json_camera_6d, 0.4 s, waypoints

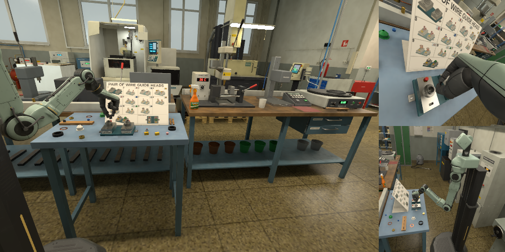R -470 -70 1061, -6 93 37, 58 -27 77, 2, tips 19 42 149, 21 72 150, 8 54 76, -13 51 67. Base. Camera 1320, 5 -93 -37
{"arm": {"position": [-0.470, -0.070, 1.061], "rotation": [-0.811, -0.259, 0.525, 0.582, -0.272, 0.766], "gripper": 0.002, "thumb": [0.019, 0.042, 0.149], "index": [0.021, 0.072, 0.150], "middle": [0.008, 0.054, 0.076], "ring": [-0.013, 0.051, 0.067]}, "base": [0.000, 0.000, 0.000]}

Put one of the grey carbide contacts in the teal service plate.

{"arm": {"position": [-0.416, -0.059, 1.046], "rotation": [-0.488, -0.345, 0.802, 0.871, -0.140, 0.470], "gripper": 0.000, "thumb": [0.020, 0.050, 0.146], "index": [0.023, 0.064, 0.148], "middle": [0.008, 0.054, 0.076], "ring": [-0.013, 0.051, 0.067]}, "base": [0.000, 0.000, 0.000]}
